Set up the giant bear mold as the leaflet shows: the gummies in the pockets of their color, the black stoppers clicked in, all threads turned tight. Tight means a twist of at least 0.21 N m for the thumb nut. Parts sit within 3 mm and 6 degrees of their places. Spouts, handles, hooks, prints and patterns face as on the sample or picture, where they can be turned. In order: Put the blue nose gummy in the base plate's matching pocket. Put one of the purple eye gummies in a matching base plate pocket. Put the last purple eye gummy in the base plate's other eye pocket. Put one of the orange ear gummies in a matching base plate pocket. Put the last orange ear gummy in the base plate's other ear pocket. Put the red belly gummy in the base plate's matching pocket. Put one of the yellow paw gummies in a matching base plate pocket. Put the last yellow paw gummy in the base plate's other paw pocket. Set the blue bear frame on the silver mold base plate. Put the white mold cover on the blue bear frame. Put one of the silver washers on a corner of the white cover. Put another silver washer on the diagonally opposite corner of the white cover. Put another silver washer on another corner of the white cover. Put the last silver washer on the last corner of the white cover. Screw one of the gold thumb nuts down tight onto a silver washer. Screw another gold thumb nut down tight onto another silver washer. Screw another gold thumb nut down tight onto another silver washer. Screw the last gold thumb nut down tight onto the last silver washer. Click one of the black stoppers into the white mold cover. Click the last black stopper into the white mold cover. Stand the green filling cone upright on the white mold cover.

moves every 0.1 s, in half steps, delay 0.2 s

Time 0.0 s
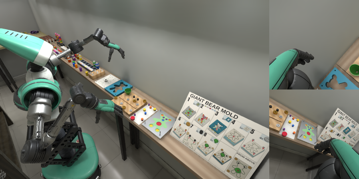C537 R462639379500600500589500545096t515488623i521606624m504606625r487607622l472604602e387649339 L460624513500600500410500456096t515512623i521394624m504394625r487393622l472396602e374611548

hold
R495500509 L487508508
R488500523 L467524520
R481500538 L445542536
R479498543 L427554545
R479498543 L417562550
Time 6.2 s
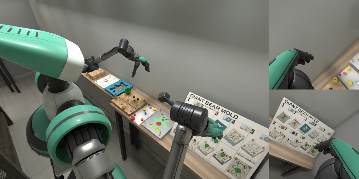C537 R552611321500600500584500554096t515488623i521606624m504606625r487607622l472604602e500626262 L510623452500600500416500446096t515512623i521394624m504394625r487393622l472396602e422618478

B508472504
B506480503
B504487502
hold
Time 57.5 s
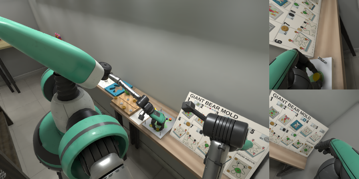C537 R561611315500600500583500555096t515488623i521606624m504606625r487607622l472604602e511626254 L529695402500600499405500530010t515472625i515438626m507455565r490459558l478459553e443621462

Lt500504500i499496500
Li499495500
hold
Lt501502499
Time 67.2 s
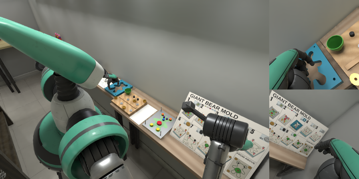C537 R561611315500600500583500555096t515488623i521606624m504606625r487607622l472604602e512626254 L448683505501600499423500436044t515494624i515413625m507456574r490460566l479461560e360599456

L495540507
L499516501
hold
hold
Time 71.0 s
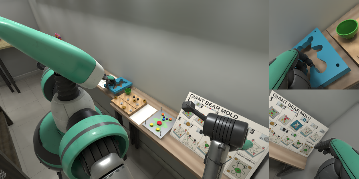C537 R561611315500600500583500555096t515488623i521606624m504606625r487607622l472604602e512626254 L444688510501600499427500432030t515484624i514423625m507455563r490458556l478459551e361599457

hold
L503470495e489502491
L511446485e483500483
L531430462503500497500
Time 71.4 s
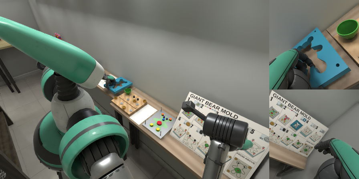C537 R561611315500600500583500555096t515488623i521606624m504606625r487607622l472604602e512626254 L444687510501600499427499432030t515484624i514422625m507455563r490458556l478459551e361599456

L546440435
L563454417503500497500
L568476410503500497500
L571490408503500497500t501472494r500499499l500499499
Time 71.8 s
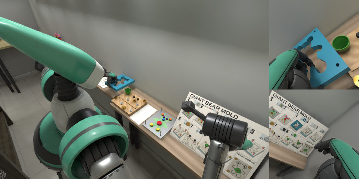C537 R561611315500600500583500555096t515488623i521606624m504606625r487607622l472604602e512626254 L452676499501600500427500432030t515484624i514422625m507455563r490458556l478459551e359598454

L571494408
L572496406
L572496406
L572498406
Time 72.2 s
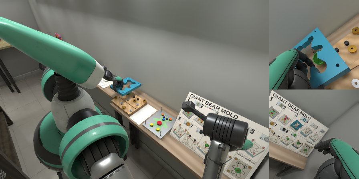C537 R561611315500600500583500555096t515488623i521606624m504606625r487607622l472604602e512626254 L466675480501600500427501432030t514484624i514423625m507455563r490457556l478458551e366601460

L571496408503500497500
L571496408e593522541
L571496408
L571496408
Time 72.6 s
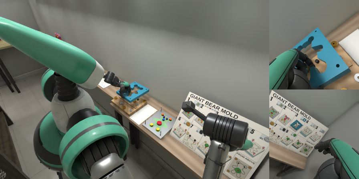C537 R561611315500600500583500555096t515488623i521606624m504606625r487607622l472604602e512626254 L481675461502600501427502432031t514485624i514423625m507455563r490457556l478458551e382606469

L569496406
L571496408503500497500
L571496408e632522498
L569498406
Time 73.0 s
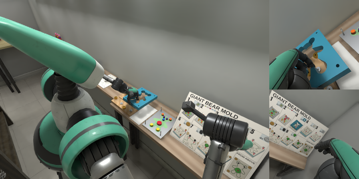C537 R561611315500600500583500555096t515488623i521606624m504606625r487607622l472604602e512626254 L495675442502600501427502432031t514485624i514423625m507455563r490457556l478458551e406611473

L569496406503502497500
L569496406
L569496406e617520454
L569500409502500496500e611516444
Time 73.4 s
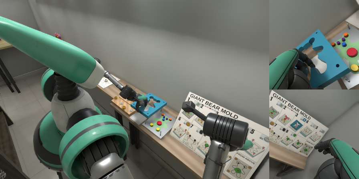C537 R561611315500600500583500555096t515488623i521606624m504606625r487607622l472604602e512626254 L511675421502600502427503432031t514485624i514423625m507455563r490457556l478458551e431616469

L565508413e598518439
L548524433e568522447
L529538461503500497500e540522464
L511528485
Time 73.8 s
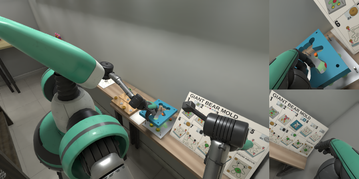C537 R561611315500600500583500555096t515488623i521606624m504606625r487607622l472604602e512626254 L521677407503600502427503432031t513485624i514423626m507455563r490457556l478458551e451620457

hold
L499496501
hold
hold
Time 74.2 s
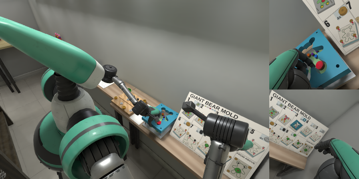C537 R561611315500600500583500555096t515488623i521606624m504606625r487607622l472604602e512626254 L523681405503600503427504432031t513485624i514423626m507455563r490457556l478458551e453622455

L500490500
L500486500
L500492500506498495500
L500502497510498494500
hold
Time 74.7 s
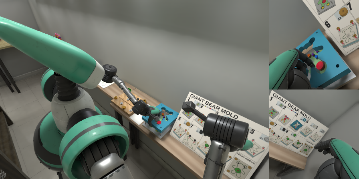C537 R561611315500600500583500555096t515488623i521606624m504606625r487607622l472604602e512626254 L523680405503600503427504432031t513485624i514423626m507455563r490457556l478458551e453622455

L500498497504500496500t504471493
hold
hold
hold
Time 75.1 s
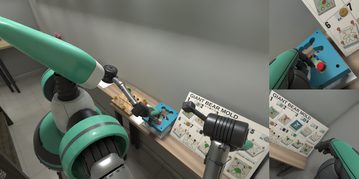C537 R561611315500600500583500555096t515488623i521606624m504606625r487607622l472604602e512626254 L523681404506600507428509431031t514485624i514423626m507455563r490457556l478458551e454622454

hold
L500500500503502500500
L500502500503504500500
L500504500
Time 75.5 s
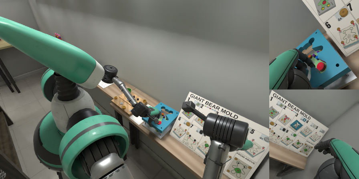C537 R561611315500600500583500555096t515488623i521606624m504606625r487607622l472604602e512626254 L523681405506600507428509431030t514485624i514423626m507455563r490457556l478458551e454622454

L499504501503502497500
L497506500
L499506499
L501502499501500499500
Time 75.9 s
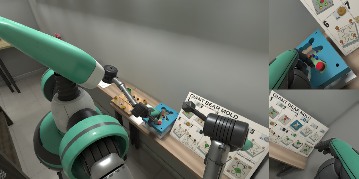C537 R561611315500600500583500555096t515488623i521606624m504606625r487607622l472604602e512626254 L523683405505600508426509433030t515485624i514423626m507455563r490457556l478458551e454623454

L500498500
hold
hold
hold
